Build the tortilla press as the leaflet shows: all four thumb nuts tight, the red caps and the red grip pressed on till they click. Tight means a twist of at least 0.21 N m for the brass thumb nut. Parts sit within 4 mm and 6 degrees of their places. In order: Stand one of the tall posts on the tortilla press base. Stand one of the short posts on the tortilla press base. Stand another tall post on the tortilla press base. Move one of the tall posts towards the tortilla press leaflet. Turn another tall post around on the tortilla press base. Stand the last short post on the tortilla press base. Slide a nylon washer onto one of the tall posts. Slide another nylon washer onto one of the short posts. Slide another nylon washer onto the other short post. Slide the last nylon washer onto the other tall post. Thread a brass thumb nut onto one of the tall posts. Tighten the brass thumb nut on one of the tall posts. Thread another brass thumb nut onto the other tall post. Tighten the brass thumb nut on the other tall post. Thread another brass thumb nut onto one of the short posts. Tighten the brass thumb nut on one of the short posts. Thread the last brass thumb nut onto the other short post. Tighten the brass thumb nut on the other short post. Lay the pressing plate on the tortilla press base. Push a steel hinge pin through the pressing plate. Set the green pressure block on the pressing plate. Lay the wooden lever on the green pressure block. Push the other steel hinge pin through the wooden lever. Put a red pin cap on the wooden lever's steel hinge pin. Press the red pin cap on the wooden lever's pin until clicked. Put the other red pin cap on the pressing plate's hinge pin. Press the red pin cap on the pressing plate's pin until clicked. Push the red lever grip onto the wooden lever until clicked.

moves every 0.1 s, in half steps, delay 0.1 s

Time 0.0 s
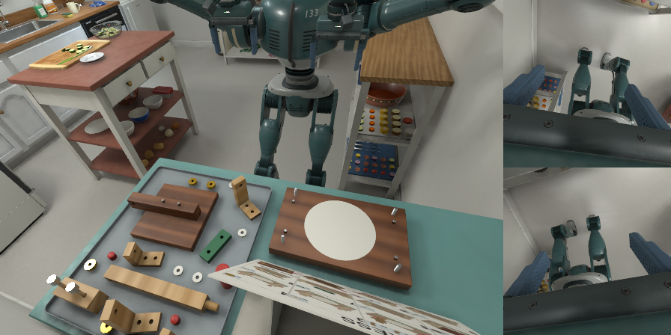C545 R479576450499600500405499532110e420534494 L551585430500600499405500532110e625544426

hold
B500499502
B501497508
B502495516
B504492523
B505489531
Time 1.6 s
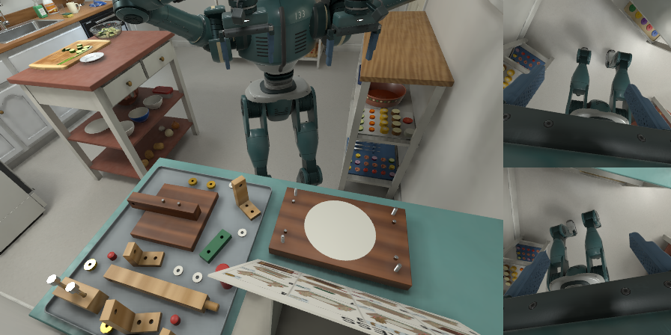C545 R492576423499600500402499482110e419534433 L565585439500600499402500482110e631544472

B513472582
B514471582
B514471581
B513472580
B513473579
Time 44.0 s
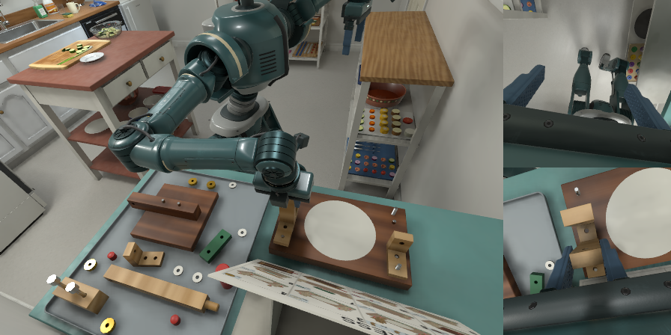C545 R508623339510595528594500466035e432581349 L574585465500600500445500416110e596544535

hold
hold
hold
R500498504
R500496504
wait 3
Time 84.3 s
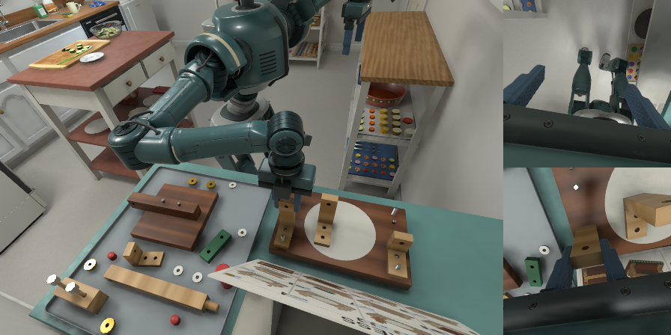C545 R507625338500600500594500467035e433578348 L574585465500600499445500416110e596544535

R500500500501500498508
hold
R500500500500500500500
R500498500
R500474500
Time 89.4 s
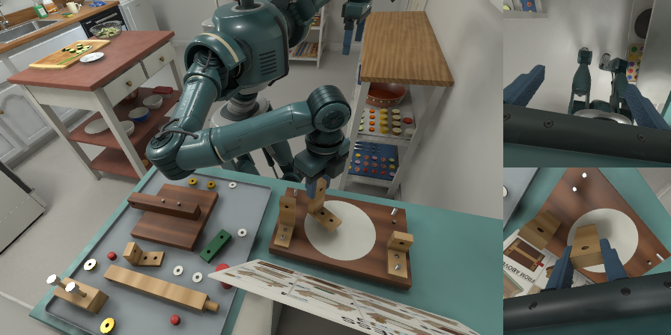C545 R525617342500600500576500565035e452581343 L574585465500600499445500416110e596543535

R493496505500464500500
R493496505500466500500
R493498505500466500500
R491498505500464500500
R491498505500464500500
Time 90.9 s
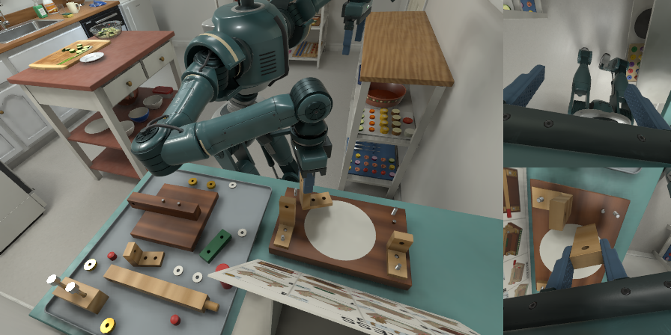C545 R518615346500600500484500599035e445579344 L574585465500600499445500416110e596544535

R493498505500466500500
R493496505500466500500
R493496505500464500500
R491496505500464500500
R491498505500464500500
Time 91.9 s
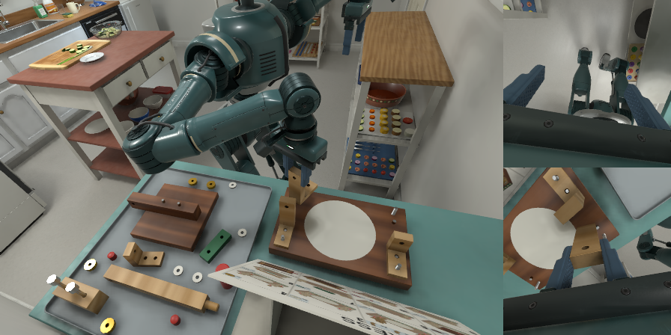C545 R514614349500600500425500566035e441578345 L574585465500600499445500416110e596544535

R491502505500466500500
R493502505500466500500
R494504504500466500500
R494510504500474500500
R496514503500484500500
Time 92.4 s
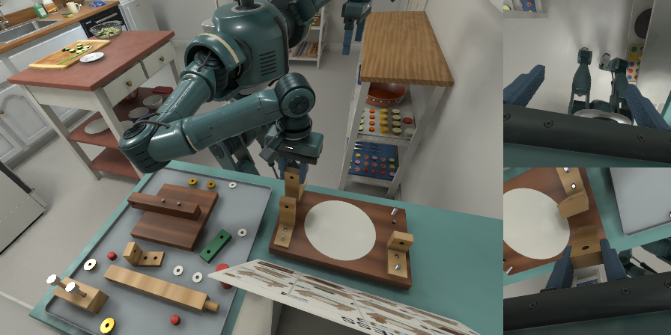C545 R512615350500600500408500539035e439578346 L574585465500600499445500416110e596544535

R497510501500492500500
hold
R500500500
R502500501500500500500
hold
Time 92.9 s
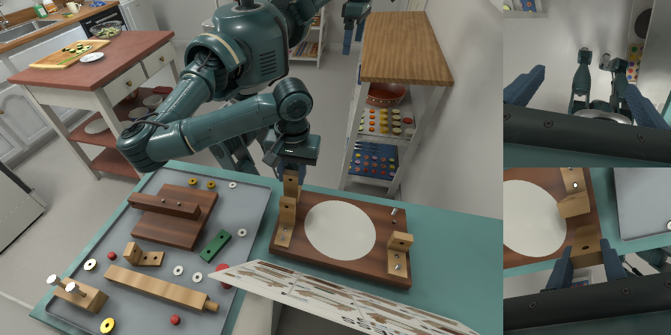C545 R511617350500600500406500533035e439578346 L574585465500600499445500416110e596544535

R501502498498500499500
R501506498497502501500
R501510498
R502510501
R500510500
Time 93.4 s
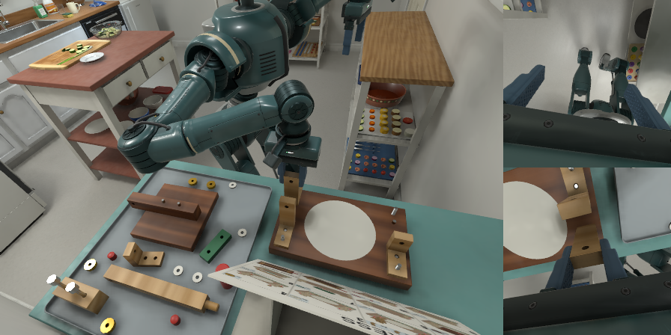C545 R512619350499600499406500534035e439579346 L574585465500600499445500416110e596544535

R500512500
R500500500
hold
hold
hold
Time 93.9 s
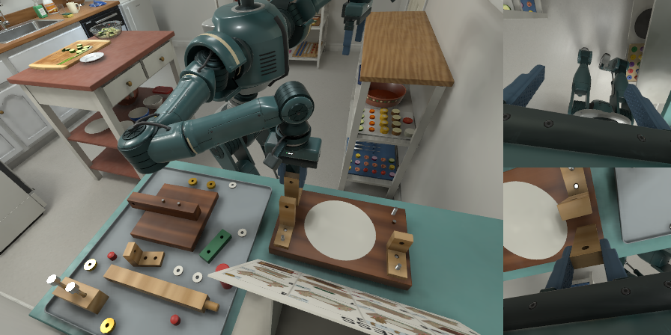C545 R512619350499600499406500534035e439579346 L574585465500600499445500416110e596544535

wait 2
R500496500
R500494500
hold
R500498500
hold
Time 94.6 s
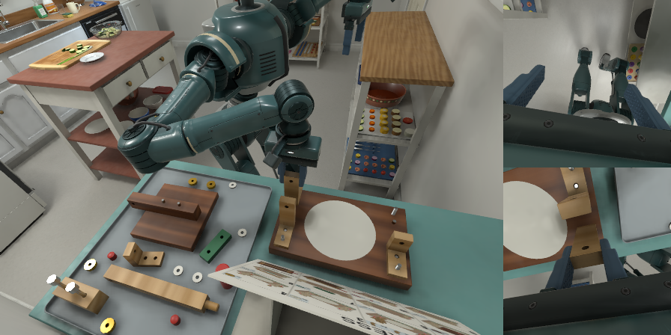C545 R512618350499600499406500534035e439579346 L574585465500600499445500416110e596544535

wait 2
R499500497498498499500
R499502497
R498506499
R500510500
R500512500
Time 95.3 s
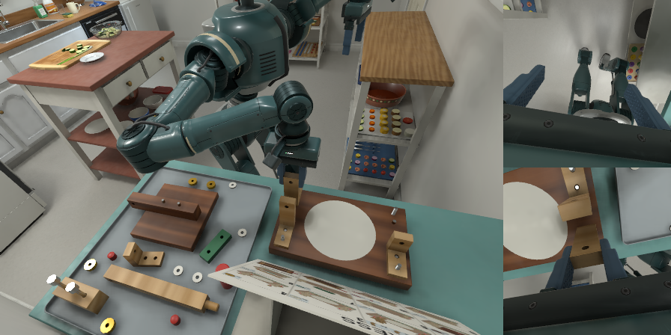C545 R511619350500600498406500533035e438579346 L574585465500600499445500416110e596544535

R500512500
R500512500
R500510500
R500510500
R500510500
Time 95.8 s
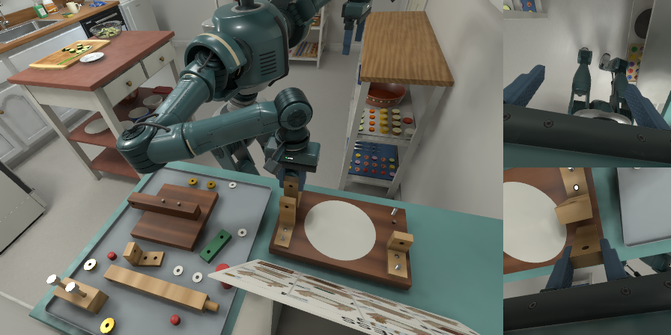C545 R511622350500600498406500533035e438579346 L574585465500600499445500416110e596544535

R500512500
R500512500
R500510500
R500510500
R500512500
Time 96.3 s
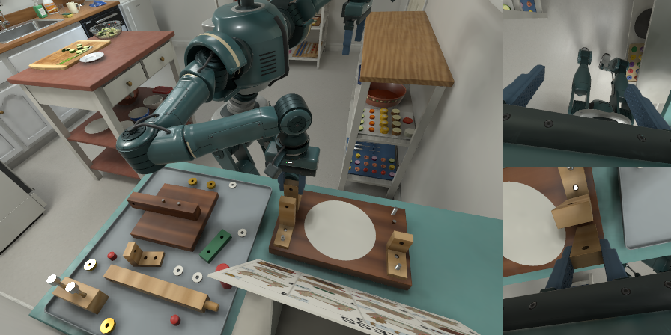C545 R511625350500600498406500533035e437580347 L574585465500600499445500416110e596544535

R500510500
R500500500
hold
hold
hold
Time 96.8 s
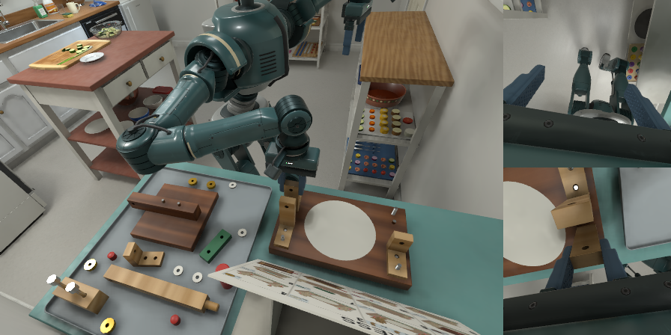C545 R511625350500600498406500533035e437580347 L574585465500600499445500416110e596544535

hold
hold
R500500500500500500510
R500500500500500500508
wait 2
R500486500
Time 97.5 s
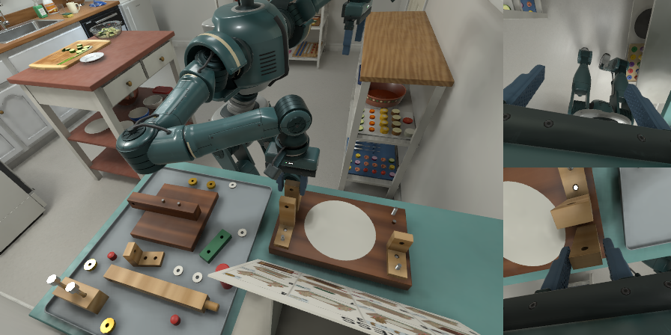C545 R511625350500600498406500533043e437580347 L574585465500600499445500416110e596544535

R500462500
R496438500500502500500
R486422497500504500500
R463430493500512500500
R432458484502526501500
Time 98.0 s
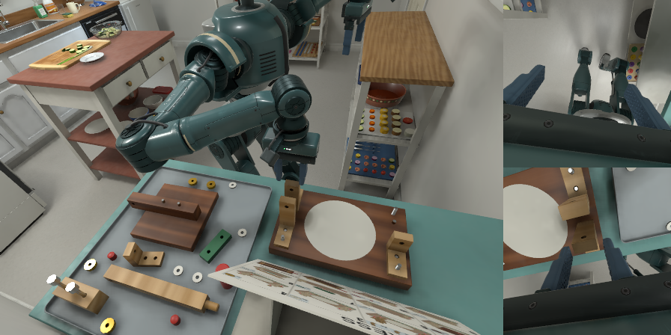C545 R509611349500600498407501536043e436577347 L574585465500600499445500416110e596544535

R410482478502534501500
R404494477500534500500
R406498478500534500503
R409500477502534501500
R407502476502534501500e427476571
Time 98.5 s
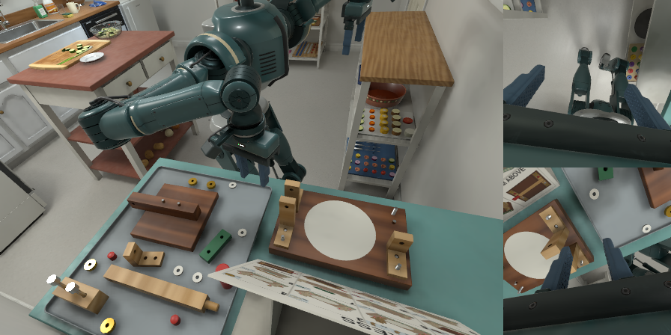C545 R485607343499600499422500563046e412568362 L574585465500600499445500416110e596544535

R407502476501534498500e438482572
R407500476500534500500
R407500476500534500500
R407500476500534500500
R407500476500534500500
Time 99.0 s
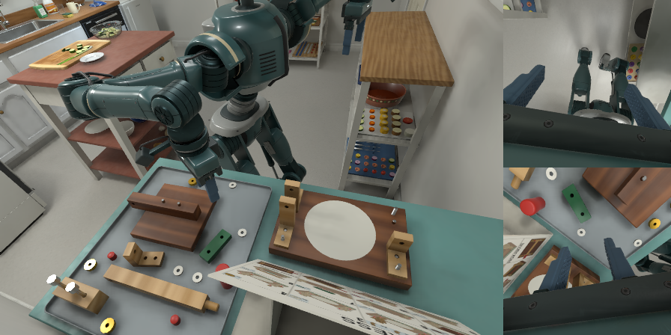C545 R459607337500600500446500584046e397563382 L574585465500600499445500416110e596544535

R406500478500534500500
R406500478500534500500e480502546
R407500476500534500503
R407500476500534500500
R407504476501534503500
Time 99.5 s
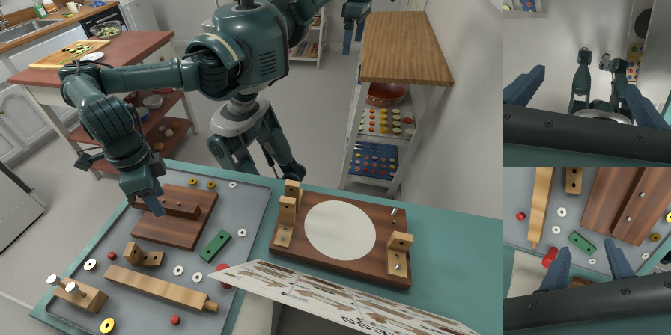C545 R433607330501600500477500597049e392562394 L574585465500600499445500416110e596544535

R407508476499534502500
R413526477500532500500
R427550482500526500500
R451572487500518500500e495524506
R478588494e496530500
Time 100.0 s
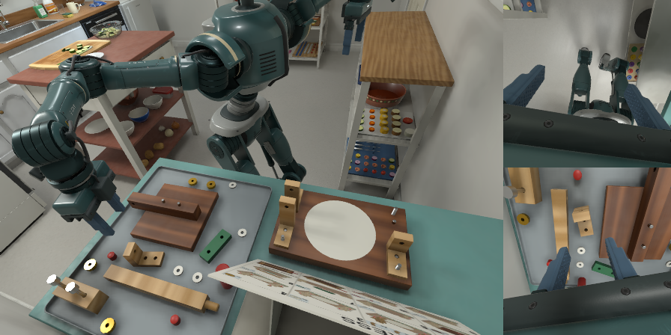C545 R410615325501600500505500600049e391564397 L574585465500600499445500416110e596544535

R496584498499502502500e498524495
R502564501
R502538501
hold
hold
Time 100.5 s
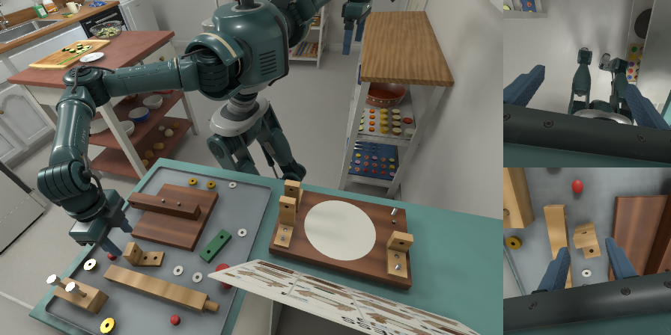C545 R409632325500600500507500600049e390568397 L574585465500600499445500416110e596543535

hold
hold
R502516496500498500500
R501534494500496500500
R500550496
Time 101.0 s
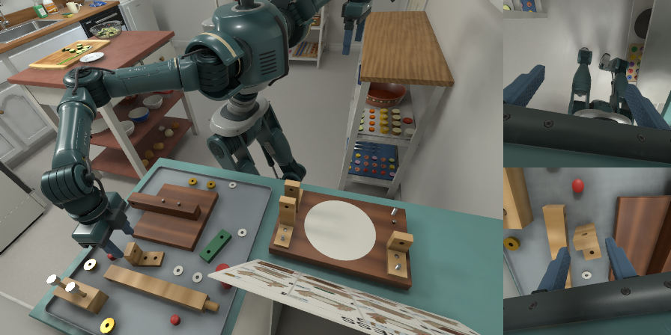C545 R409636324500600500505500600049e391568395 L574585465500600499445500416110e596543535

R501554498
R500542500e501518494
R500526500
R500512500
hold
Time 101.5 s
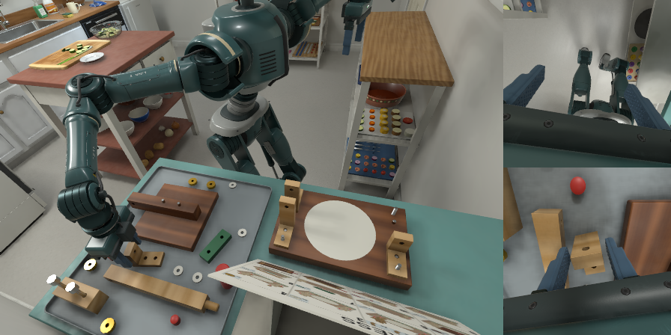C545 R409645324500600500505500600049e391572394 L574585465500600499445500416110e596543535

hold
R500500500500500500460
R500500500500500500460
R500500500500500500460
R500500500500500500460
hold
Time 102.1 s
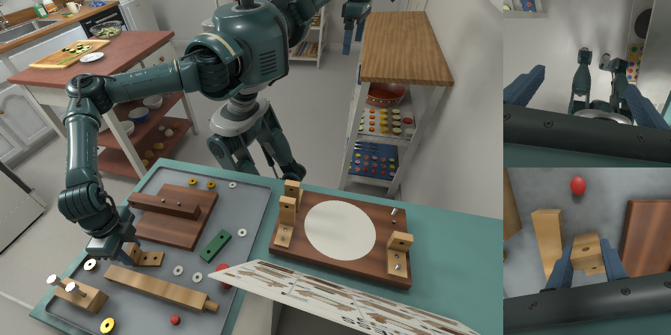C545 R409645324500600500505500600035e391572394 L574585465500600499445500416110e596543535

hold
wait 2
R510476498500498500500
R525452494500494500500
R550440489500488500500
R572438484500484500500
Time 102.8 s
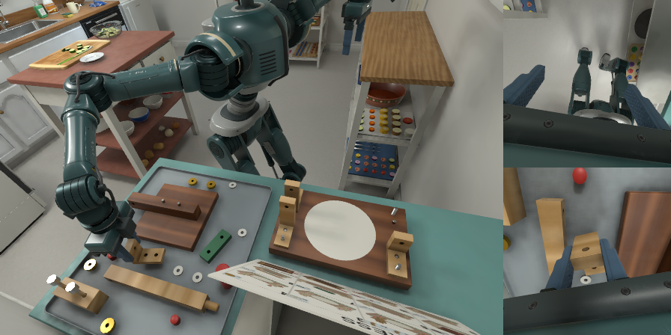C545 R415637322500600500500500600035e392569392 L574585465501600499445500416110e596543535

R584440483500480500500e515494465
R589444482500480500500e520500454
R591450482501480498500e522506451
R593456483501478498500
R597466485500478500500
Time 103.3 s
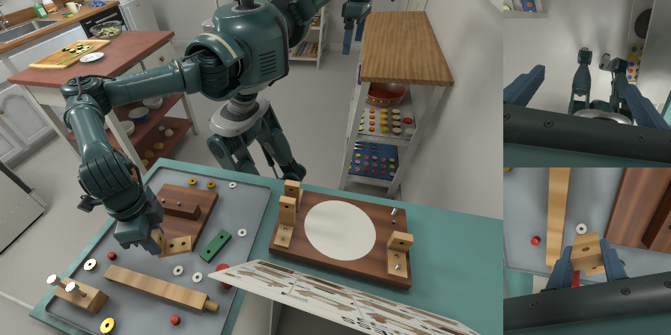C545 R439622317501600500481500598035e397568380 L574585465501600499445500416110e596543535

R602474488500476500500
R604482489500476500500
R605490491500476500500
R604496493500476500500
R606498494500476500500
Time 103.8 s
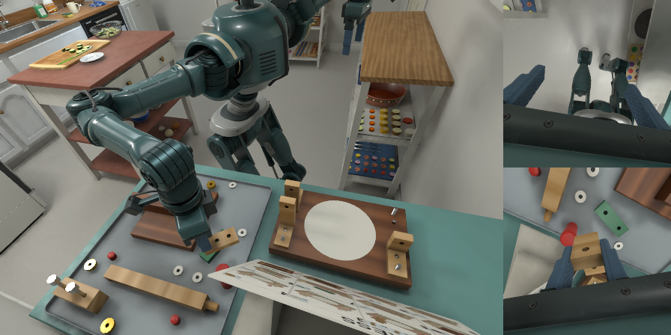C545 R468618315500600500459500591035e411570363 L574585465501600499445500416110e596543535

R605498496500476500500
R606498498498476499500
R604500502498476499500
R605500505500476500500
R606500507500476500500
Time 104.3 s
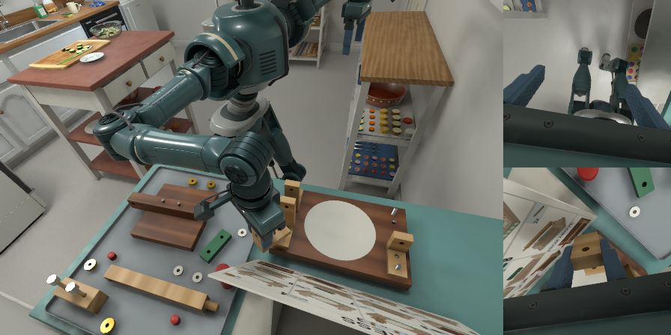C545 R497618315500600500440499580035e431575349 L574585465501600499445500416110e596543535

R606498507498476499500
R605498509498476499500e585508473
R604500511501476498500e588504479
R605502514501476498500e590502484
R603504517498476499500
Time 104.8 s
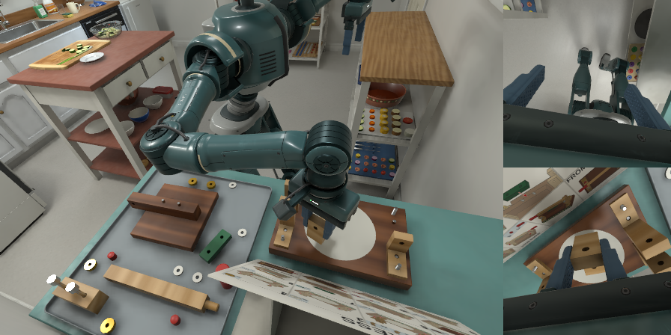C545 R526618318500600501423499564035e457578342 L574585465501600499445500416110e596544535

R602504519498476499500
R603508522498476499500
R602512524498478499500
R601514525498478499500
R599516524498476499500
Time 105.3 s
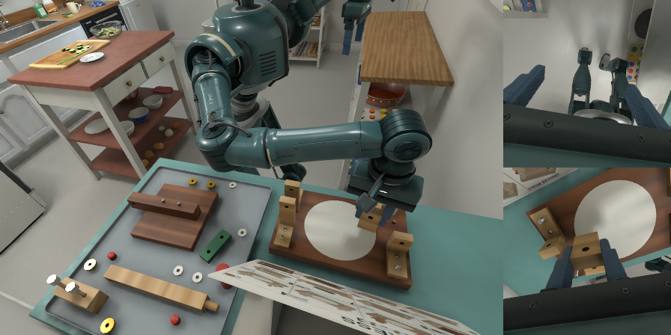C545 R557621325500600500410500543035e483578344 L574585465501600499445500416110e596544535

R595520524500478500500
R571526519501484498500
R541526511499490497500
R516516503
hold
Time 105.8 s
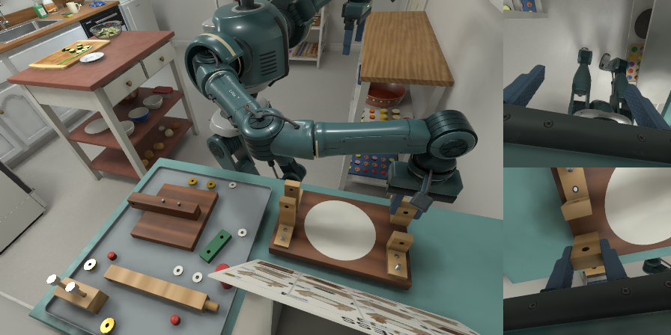C545 R570627329500600500406500533035e499579350 L574585465501600499445500416110e596544535

R500502500
hold
hold
R500504500
R502508501500502500500
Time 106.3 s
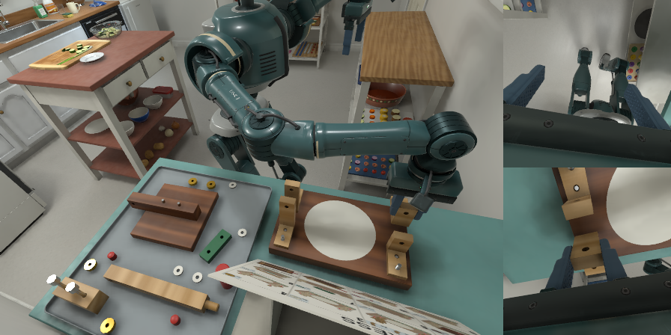C545 R571627329500600500406500533035e499580350 L574585465500600499445500416110e596544535

R502510501
R500510500
R500510500
R500510500
R500512500
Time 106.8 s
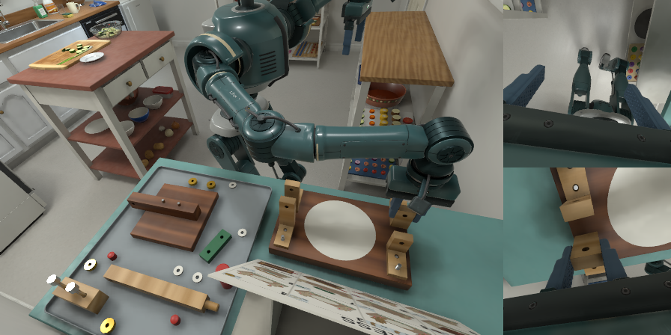C545 R571630329500600500406500534035e499581350 L574585465500600499445500416110e596544535

R500512500
R500500500
hold
hold
hold
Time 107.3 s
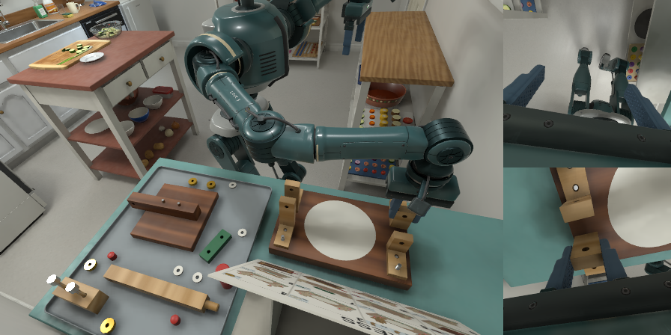C545 R571630329500600500406500534035e499581350 L574585465500600499445500416110e596544535

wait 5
R501504498
R501510498
R501514498
R500518500
R500522500
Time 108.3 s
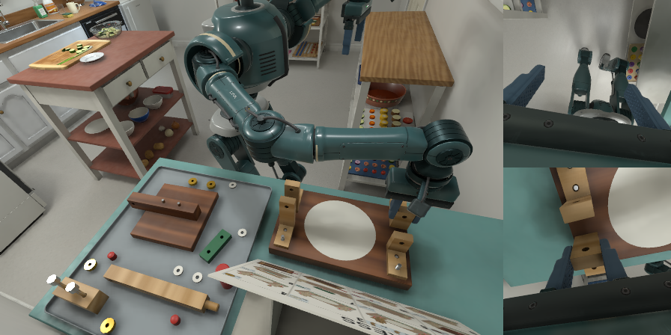C545 R571631329501600501406501534035e499581350 L573585465501600499445500416110e596544535

R502500501500500500500
hold
hold
hold
hold
hold
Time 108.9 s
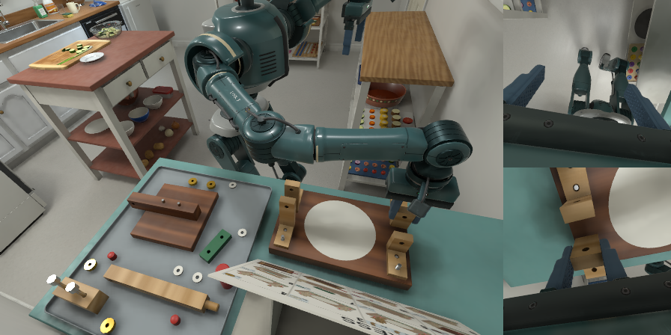C545 R571631329501600501406501534035e499581350 L574585465500600499445500416110e596544535

hold
R499500502497500501500
hold
R498504499
R498508499500502500500
R500512500
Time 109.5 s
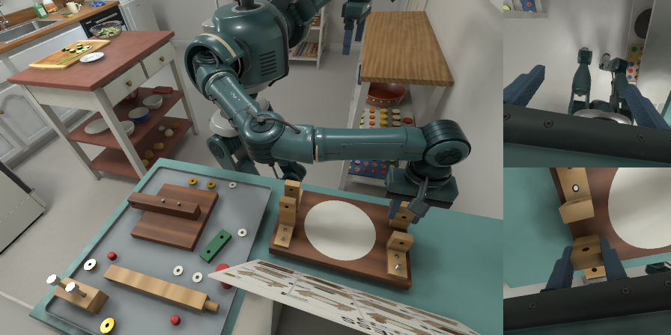C545 R571631329501600500406501534035e498582350 L574585465500600499445500416110e596544535

R500516500
R500520500
R502524501
R503526504
R504526506
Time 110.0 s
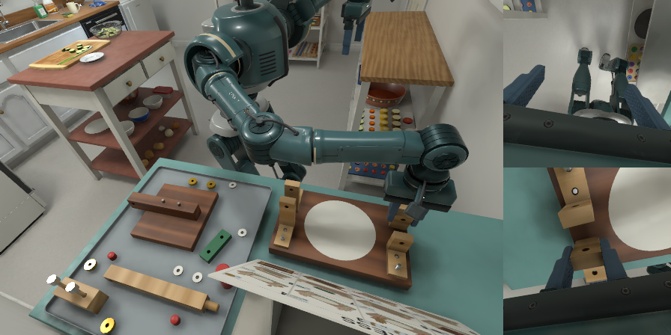C545 R570633329501600500406501535035e498582350 L573585465501600499445500416110e596544535

R502526505
R502526505
R503524508
hold
R505516512
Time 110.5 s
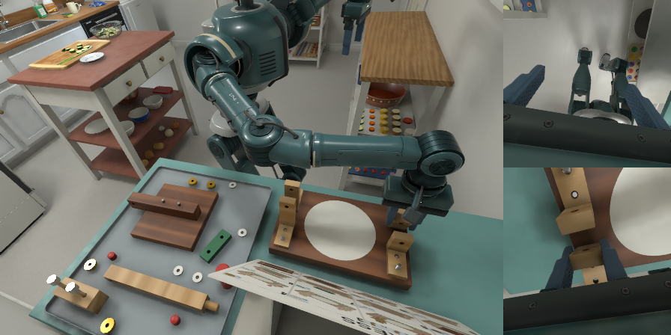C545 R570635328501600499406501535035e498583350 L573585465501600499445500416110e596544535

R502500501500500500500
hold
hold
hold
hold
hold
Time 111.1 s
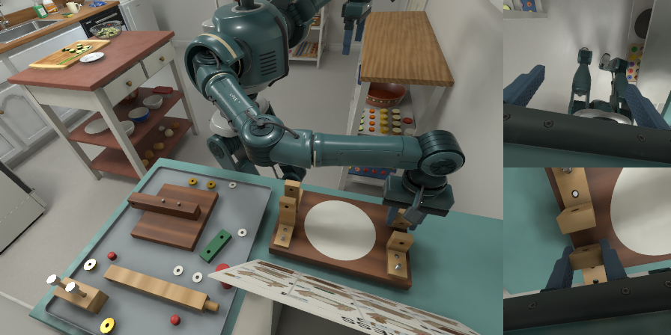C545 R570635328501600499406501535035e498583350 L574585465500600499445500416110e596544535

R500492500494500504500
R498482499485498508500
R498478499475498510500
R498482499471498513500
R498484499471498513500
